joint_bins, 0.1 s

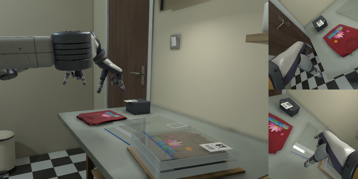R joints 94 27 -84 95 -120 83 -112, 622 -60 989, 0 0 -100, 100 0 0, 72, tips 15 -12 123, 15 105 124, 6 44 74, -10 40 66, -21 39 60. L joints 58 63 -38 105 67 -85 31, 565 351 980, -6 -6 -100, -100 1 6, 72, tips 15 12 123, 15 -105 124, 6 -44 74, -10 -40 66, -21 -39 60. Torso joints 619. Base. Camera 244 -919 1118, 49 86 -13, 87 -49 3

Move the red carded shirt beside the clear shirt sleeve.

128 128 128 128 128 128 128 189 128 128 128 128 128 128 128 128 128 128 128 128 128 128 128 132 126 124 128 127 127 129 190 128 128 128 128 128 128 128 128 128 128 128 128 128 128 128 128 128 128 128
